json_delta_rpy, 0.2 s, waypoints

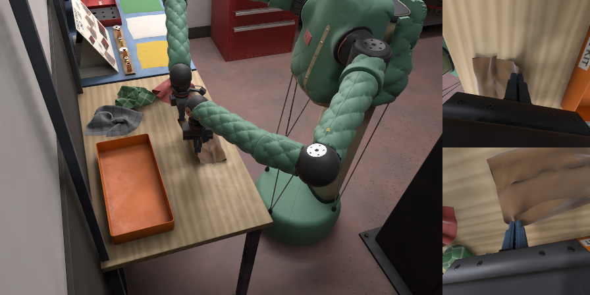R 699 0 943, 0 0 -100, 0 100 0, 2. L 681 179 928, 0 0 -100, 98 -21 0, 2. Base. Camera 966 1176 2011, -25 -65 -72, -95 31 5

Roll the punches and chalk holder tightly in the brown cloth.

{"right": {"position": {"x": -4.7, "y": -0.8, "z": 10.5}, "rotation": {"roll": -0.1, "pitch": 0.0, "yaw": -0.1}, "grip": 0.01}, "left": {"position": {"x": -2.9, "y": 0.0, "z": 8.4}, "rotation": {"roll": 0.0, "pitch": 0.1, "yaw": 1.5}, "grip": 0.00}, "base": {"forward": -0.1, "left": 0.0, "turn_left": 0.0}}
